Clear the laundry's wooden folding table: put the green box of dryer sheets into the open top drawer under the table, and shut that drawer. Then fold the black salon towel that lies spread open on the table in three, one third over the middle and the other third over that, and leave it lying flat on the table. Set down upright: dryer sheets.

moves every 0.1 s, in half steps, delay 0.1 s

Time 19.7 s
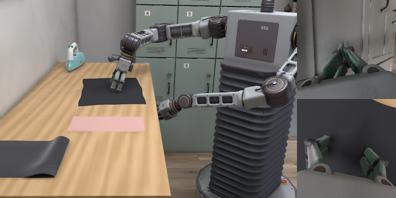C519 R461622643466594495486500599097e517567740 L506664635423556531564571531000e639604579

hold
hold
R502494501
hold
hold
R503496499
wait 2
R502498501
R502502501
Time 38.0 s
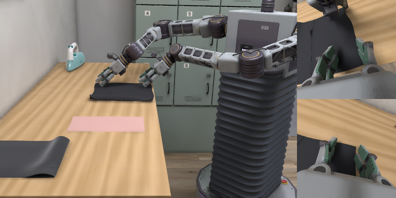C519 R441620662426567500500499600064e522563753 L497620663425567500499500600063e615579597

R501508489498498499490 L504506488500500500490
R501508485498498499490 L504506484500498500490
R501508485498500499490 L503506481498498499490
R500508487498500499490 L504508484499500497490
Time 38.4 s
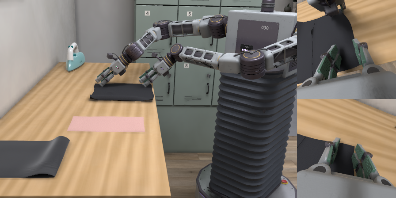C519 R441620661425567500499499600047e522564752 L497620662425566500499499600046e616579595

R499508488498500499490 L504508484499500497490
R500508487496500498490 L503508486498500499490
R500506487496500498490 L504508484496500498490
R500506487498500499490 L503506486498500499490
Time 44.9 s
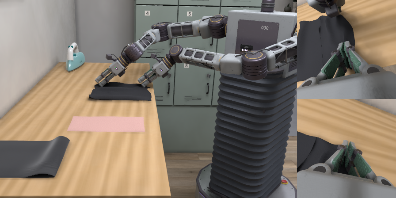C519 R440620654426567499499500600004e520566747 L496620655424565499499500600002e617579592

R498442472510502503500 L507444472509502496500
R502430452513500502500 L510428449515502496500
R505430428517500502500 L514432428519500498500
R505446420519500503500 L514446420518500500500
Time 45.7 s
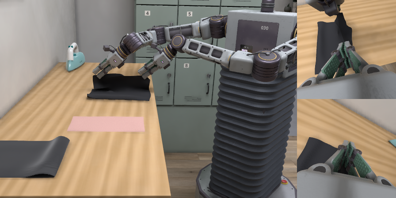C519 R441603633426567511499483599003e514569724 L497603635426567511499483599002e624576577

hold
hold
hold
hold
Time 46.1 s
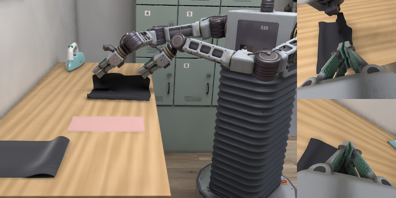C519 R441602633426567511499482598003e514569723 L497603635426567511499483598002e624575576

hold
R497498492504500502500 L505500489504500500500
R496504478510500503500 L505504473511500501500
R496514455518502504500 L504512448518500500500
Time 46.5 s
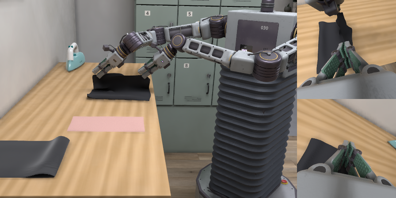C519 R441602632427567512499481598003e513569722 L497603634426566511499482598002e625576576

R494522441524500505500 L503520432524502501500
R495528444524500505500 L505526433524502501500
R496530455520500505500 L505530445521500502500
R497534470515500505500 L507534459517500502500
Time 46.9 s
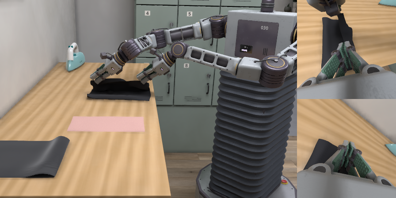C519 R440607623426564521499469595003e514572705 L496607624426564520499469595002e631581571

R498536477512498504500 L506538470513500500500
R497532483510498503500 L507534477512500499500
R497524487 L507526481507500499500
R498510495504500502500 L508512488
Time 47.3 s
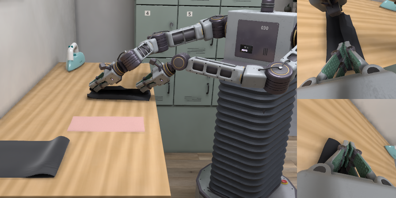C519 R440615615425561528500458591003e516574695 L495616615426561528500457590002e635587570

R498500499 L507502495
hold
hold
hold
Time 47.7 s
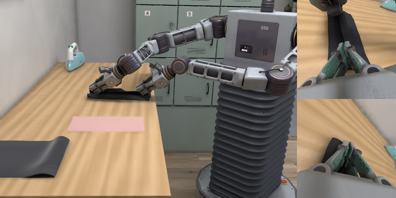C519 R440617614426560529500457590003e516575693 L496618614425560529499456590002e635588570

hold
R498494499490498502511 L506494496489500499511
R497490496477498502532 L508492493478500500532
R499488493466500501500 L507488490467500499500
R504488488462500501540 L504492488462500499535
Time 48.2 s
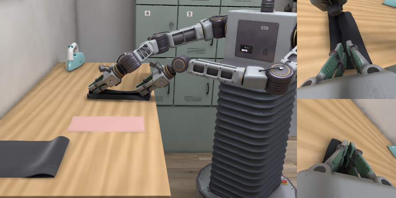C519 R439617613425562524500463593012e516575696 L496617613425562524500463593021e635586569

R505490485462500501527 L502490487461500498500
R504490484462500499524 L503494481461500498529
R503486477464498500500e497500519 L504492475464500500500
R502484470469498500509 L505490467471500499509
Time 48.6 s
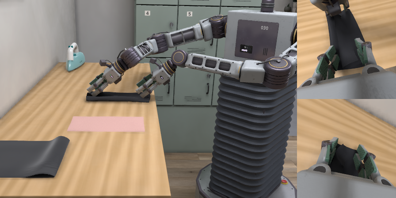C519 R440615610425566506500491600064e515577703 L496616610426567506500491600065e632580569

R505482455 L505486455485500499500
R506482447496500500504 L505484446496500500504
R506480438504500500500 L505482437504500500500
R506474438509500500513 L505474436509500500512
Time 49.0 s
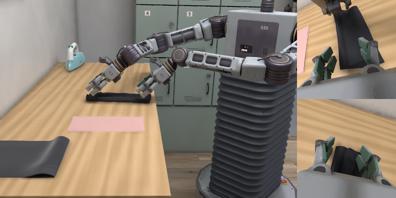C519 R440613601425566496499505600077e515576699 L496614601426567497500504600077e633576566

R508454439 L506452438
R515434447504500502511 L514432449502500501511
R535418471 L534414472
R559410494500500500504 L556408495500500500504
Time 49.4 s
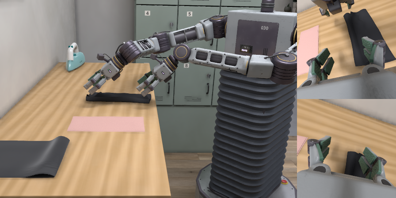C519 R440605589425566500500500600095e518572685 L497606588426567500500500600095e637573561

R569410514 L568410512e536464464
R568418521 L569418519
R554440518 L554438518
R535464511 L535462511
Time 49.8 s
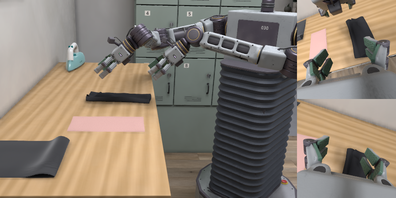C519 R451589589425566499499500600099e516568687 L508590588426567500500500600099e645565553

R518482504 L516482504
L505494503
hold
hold
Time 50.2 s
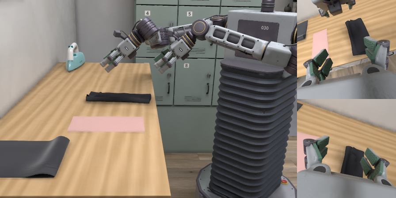C519 R457582590425566499500500600099e515566688 L513583589426567500500500600099e647564551

hold
L504496500
R501502507499500502497 L499502506500500500497
R496512518 L489512517497500501500
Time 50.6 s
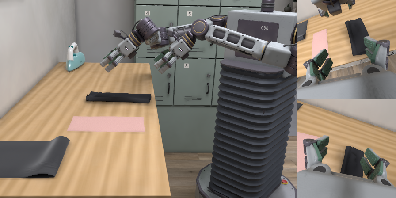C519 R458582590425566500500500600099e515566688 L514583590426567500500500600099e647564551

R485528535496500500489 L476528535496500500490
R475544555494502499500 L461544555493502501500
R468556569491502500489 L450556569493502501489
R468562573491502500500 L447560574491502500500
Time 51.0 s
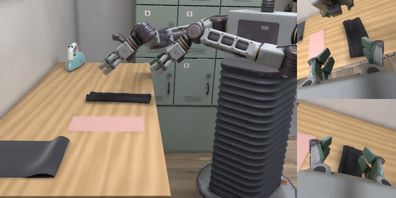C519 R455587595425566498500502600088e514570696 L510587594426567499500502600088e641565556

R469560572491504500489 L449560571490502502488
R469558570491504500500 L452560570490504502500
R473548558493502501495 L460550558493502501495
R484534541496502500500 L472534542496502500500
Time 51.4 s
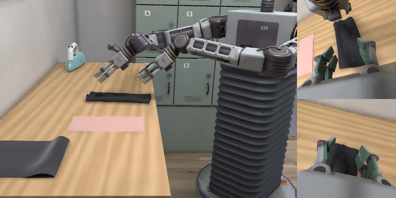C519 R447602613425566495502510599070e514574713 L497602612426567495502510600069e629569568

R493516523e500498518 L484518523
R501504507498500499500 L496504507499500502500
R502496501
hold
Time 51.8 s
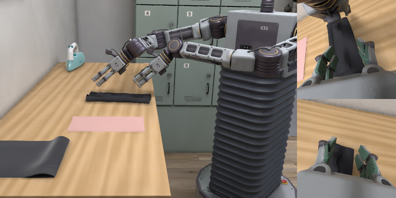C519 R444608619425566494503512599066e514574720 L492608618426567495503512599066e624571574

hold
L502498501
hold
R503496499
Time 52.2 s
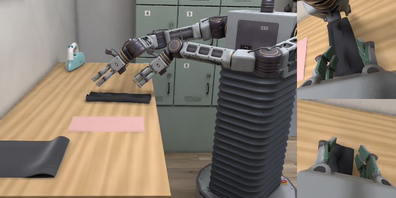C519 R444608619425566494503513599066e514574720 L492608618426567494503512599066e624571574

hold
R503496499
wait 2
R504500502499500502482 L506500501500500500482
R506502501499500502462 L508504502500500500462
R508506502 L509506504
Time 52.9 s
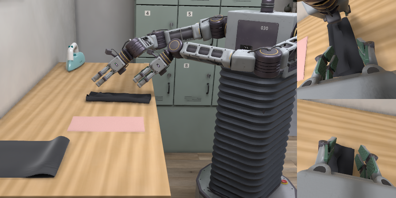C519 R444608618425566494503513599065e514575720 L492608618426567494503512599064e624571574

R509506500502500501460 L509506504500500500460
R508506502502500501477 L512508504
R509506500500500500492 L510508503500500500491
R506512501 L507514504
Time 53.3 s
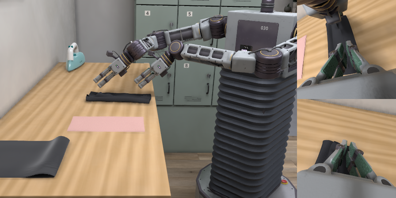C519 R445610619424565494503512599009e515575720 L494610618426567494503512599010e625573574

R504520500 L505520503
R502526501 L504526502
R502524501 L503524499
R502522501 L504522502
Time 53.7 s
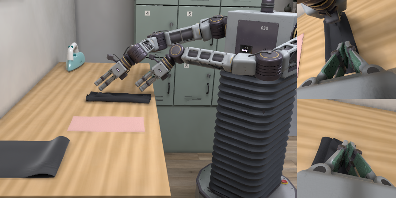C519 R446615619425566494503513599004e515577720 L494615619426567494503512599004e626575574

R504518500 L504520500
R504508500
L504500500
R502496501
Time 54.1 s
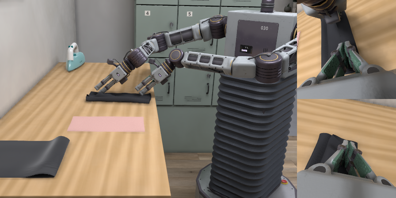C519 R446619619425565494503512599004e515578720 L494619619426567494503512599004e626577574

L502498501
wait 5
R502498501
hold
R502500501 L503500499
hold
R502500496500500500515 L504498497500500500515
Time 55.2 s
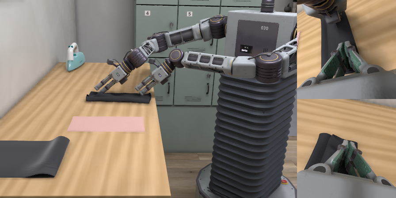C519 R446619619425565494503513599004e515578720 L494619619426567494503512599004e626577575

R504500488 L504498488
R502498483500500500531 L502498483500500500529
R501500480 L501500480
R502502483500500500520 L501500480500500500523
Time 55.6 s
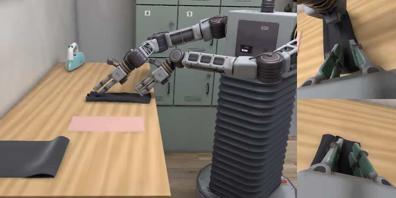C519 R446619616425565494503513599034e515579718 L494619616426567494503512599033e626577574

R503500481 L502498479
R503500481500500500523 L502498479500500500524
R504498479 L504498479
R503498481500500500523 L504498479500500500523
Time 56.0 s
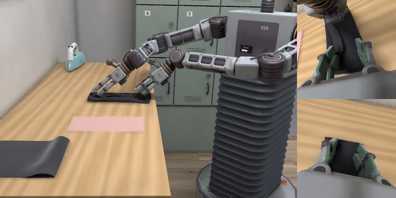C519 R445619613425565494503513599059e515579714 L494619613426567495503512599059e628577572

R503496481 L503498481
R504496484 L501498485
L502496492
hold
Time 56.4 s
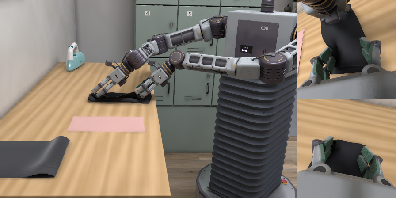C519 R445619609425566494503512599082e515580710 L494619609426567495503511599082e629577571

hold
hold
hold
hold
R498494490 L506492492
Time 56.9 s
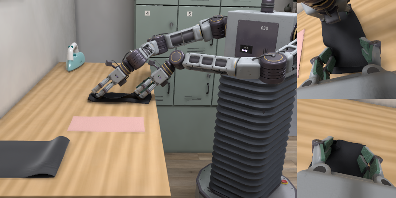C519 R445619609425566494503513599082e515580710 L494619609426567495503511599082e629576571

R495488484500500500503 L509486482500500500503
R493474479504500500503 L509474478502500501500
R494458481507500499505 L509460482506500501505
R498442486512498499500 L506442487511500501500
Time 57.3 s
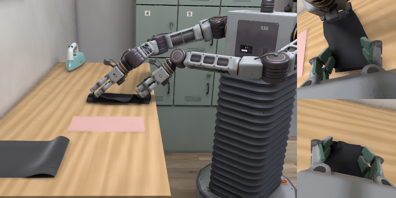C519 R444616605425566495503511599086e515579706 L495616605426567495503511599086e630576569

R502434492516498499500 L504434491515500501500
R504444496514500498500 L504444497513500500500
R504462497509500500500 L504466497509500500500
R502480501 L503482499
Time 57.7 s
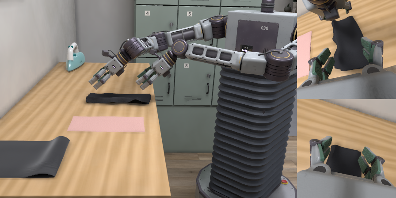C519 R443605604426567501503501600087e515574700 L495605604426567501503501600087e632572566

hold
hold
hold
hold
R513484500500500500503 L513484500500500500503
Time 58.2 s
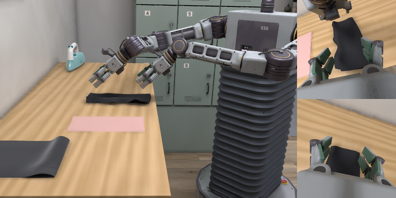C519 R443603604426567502502500600087e515574700 L495604604426567502503500600087e632572566

R524468501500500500507 L526468502500500500507
R544442502 L544442502
R561422504500500500506 L560424505500500500505
R569412505 L569416505
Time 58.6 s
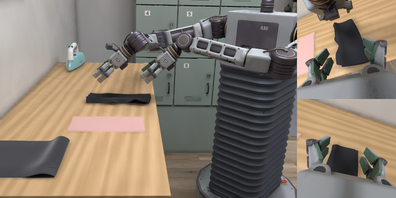C519 R449596604426567501502500600096e514572701 L501596604425567502503500600096e634570562

R566416506 L567418505
R551436505 L550436503
R532460503 L530458502
R515480501 L515480501
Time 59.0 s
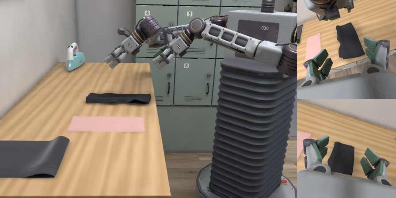C519 R461581605426567501502500600099e513568701 L513581605425566502503500600099e641564555

hold
hold
L504496502
hold
hold
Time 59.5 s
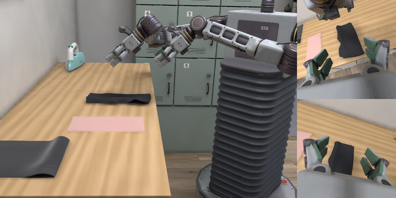C519 R462580604426567502502500600099e513567701 L514580604426567502503500600099e642563555

hold
hold
hold
hold
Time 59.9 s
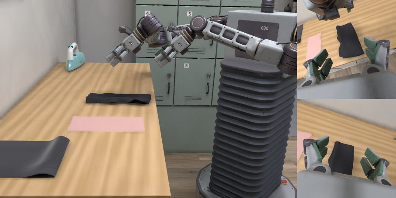C519 R462580604426567502502500600099e513567701 L514580605426567502503500600099e642563555

hold
hold
hold
hold
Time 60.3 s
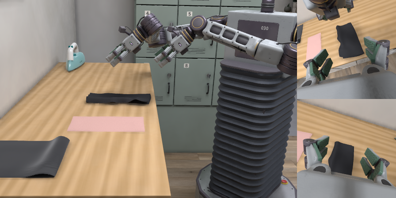C519 R462580604426567502502500600099e513567701 L514580605426567502503500600099e642563555

done
